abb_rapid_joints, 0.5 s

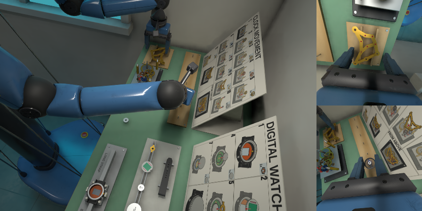R joints -2 18 76 40 -70 117, 628 -57 963, 37 62 -69, 86 -51 0, 32. L joints 5 19 78 0 -96 64, 551 253 911, 0 -1 -100, -93 36 0, 86. Torso joints 802. Base. Camera 478 -520 1520, 8 58 -81, 100 -6 5
T_ROB_R: MoveAbsJ [-2.4,17.9,76.1,40.2,-69.8,116.7], vmax, fine, tool0;
T_ROB_R: g_MoveTo 32.2;
T_ROB_L: MoveAbsJ [4.7,18.7,77.9,0.3,-96.5,64.0], vmax, fine, tool0;
T_ROB_L: g_MoveTo 85.9;
Set_torso [802.1];
Set_base [0.0,0.0,0.0];

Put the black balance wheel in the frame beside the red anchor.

T_ROB_R: MoveAbsJ [-10.1,8.8,98.6,34.3,-76.0,131.6], vmax, fine, tool0;
T_ROB_R: g_MoveTo 0.0;
Set_base [0.0,-0.1,0.0];
